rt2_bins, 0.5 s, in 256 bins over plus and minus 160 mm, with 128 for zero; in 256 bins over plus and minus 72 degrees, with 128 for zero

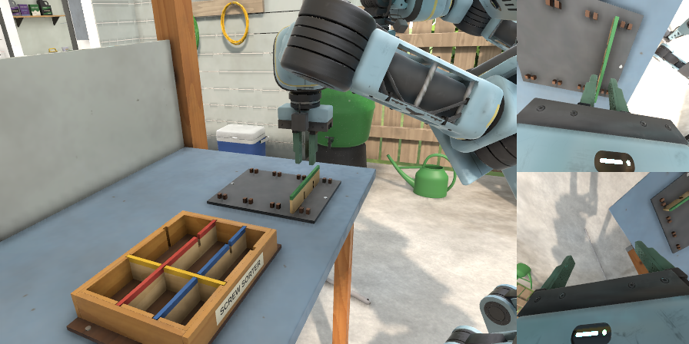R 504 15 1039, 0 0 -100, 0 100 0, 110. L 455 324 905, 0 0 -100, -90 -43 0, 22. Base. Camera -111 894 1207, 73 -56 -38, -62 -78 -6

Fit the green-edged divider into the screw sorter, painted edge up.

0 128 128 128 128 128 128 0 128 128 112 127 128 127 204 128 128 128
